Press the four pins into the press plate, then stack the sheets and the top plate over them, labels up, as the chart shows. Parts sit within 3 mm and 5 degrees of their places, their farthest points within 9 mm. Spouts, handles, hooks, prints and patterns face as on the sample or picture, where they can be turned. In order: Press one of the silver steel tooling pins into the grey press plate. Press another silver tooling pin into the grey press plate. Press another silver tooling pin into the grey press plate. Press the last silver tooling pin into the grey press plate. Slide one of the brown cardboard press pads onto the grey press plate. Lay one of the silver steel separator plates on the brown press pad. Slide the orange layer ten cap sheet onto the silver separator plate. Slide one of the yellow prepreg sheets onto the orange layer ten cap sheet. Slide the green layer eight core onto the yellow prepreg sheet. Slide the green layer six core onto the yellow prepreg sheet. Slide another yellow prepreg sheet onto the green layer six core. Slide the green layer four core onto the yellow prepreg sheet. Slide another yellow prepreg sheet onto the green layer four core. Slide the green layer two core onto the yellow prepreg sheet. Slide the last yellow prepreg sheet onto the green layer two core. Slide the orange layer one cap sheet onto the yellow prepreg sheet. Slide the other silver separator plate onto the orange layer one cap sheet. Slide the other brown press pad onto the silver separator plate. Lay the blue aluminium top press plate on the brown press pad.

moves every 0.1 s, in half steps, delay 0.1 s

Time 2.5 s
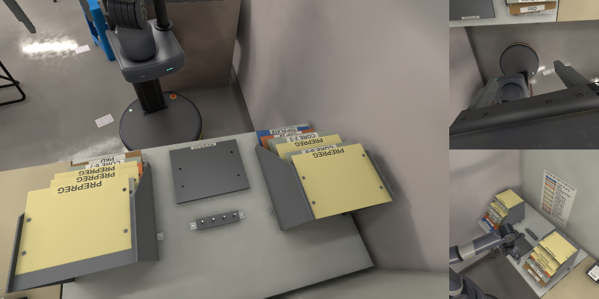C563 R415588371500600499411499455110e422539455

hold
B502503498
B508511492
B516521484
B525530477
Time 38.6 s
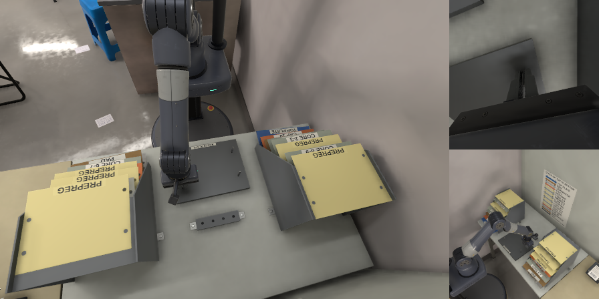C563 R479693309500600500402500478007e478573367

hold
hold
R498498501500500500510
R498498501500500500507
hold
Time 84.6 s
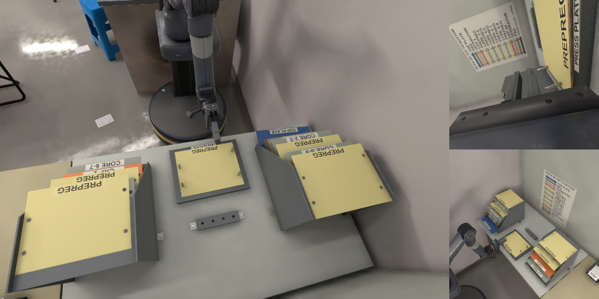C563 R511674346523504403499600504012e492590417

R568432456496500500500
R566432457
R568430456497500499500
R568430458497500499500
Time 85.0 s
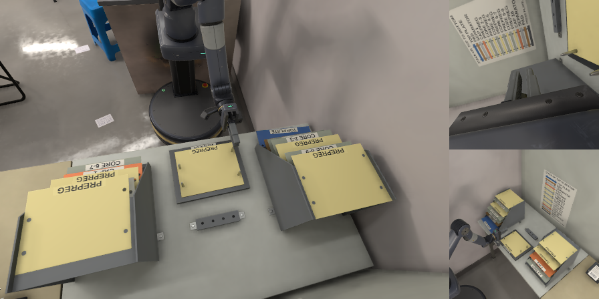C563 R526659335522502403499600502012e498582424

R575440466497500499500
R587450478497500499500
R595466494
R601482511
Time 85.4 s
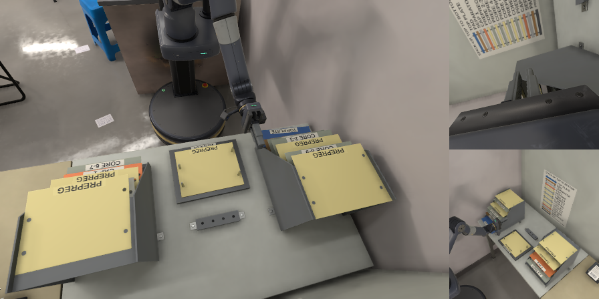C563 R544647328522500402500600500012e503580428

R602494522
R601498524
R601498524
R602498522
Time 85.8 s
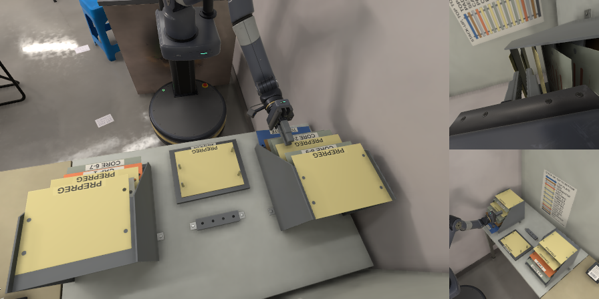C563 R567646332522500402499600500012e515585433

R591496513
R571496499499500498500
R541498493
R518498496
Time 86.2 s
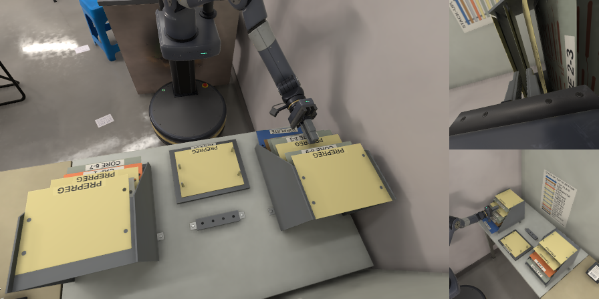C563 R585646333522500402500600500012e524593436

hold
hold
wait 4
R496498502
hold
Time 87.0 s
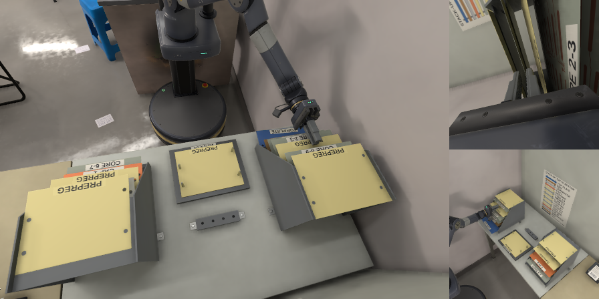C563 R586646333522499402500600499012e526595436

hold
R501496484
R505494469
R504498462
R504498467
